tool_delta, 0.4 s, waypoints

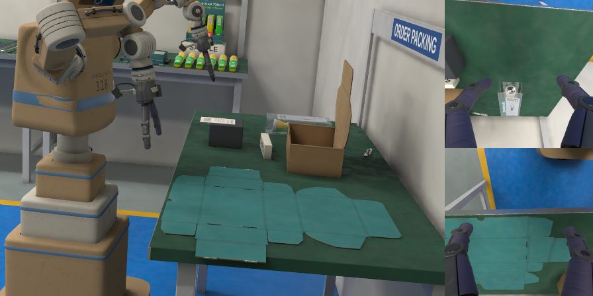R -145 436 1693, 20 98 -2, 10 0 99, 126, tips 0 -74 146, 0 74 147. L -8 380 2427, 34 94 3, -8 0 100, 93, tips 0 63 146, 0 -47 147. Base. Camera 1347, 2 26 97, 100 -8 0

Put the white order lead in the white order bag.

R500500500500500500500 L500500500500500500492t500500500i500509492 B519555396
